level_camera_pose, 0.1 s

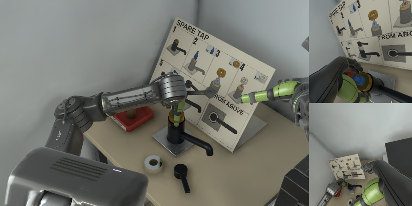R 205 490 558, -58 55 60, 79 22 57, 96, tips 15 -12 123, 21 106 124, 4 106 125, -13 107 122, -28 104 102. L 60 863 880, 0 100 0, -4 0 -100, 56, tips 15 -11 125, 24 -82 125, 6 -82 125, -10 -40 66, -21 -39 60. Base. Camera 983, -1 68 73, 100 1 0
R551623390442555560579522557096t500500500i500500500m500500500r500500500l500500500 L515716470500600500496500400056t500500500i500500500m500500500r500500500l500500500 B500500500

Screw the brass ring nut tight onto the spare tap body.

L515716470500600500496500400054t500498500i500502500m500503500
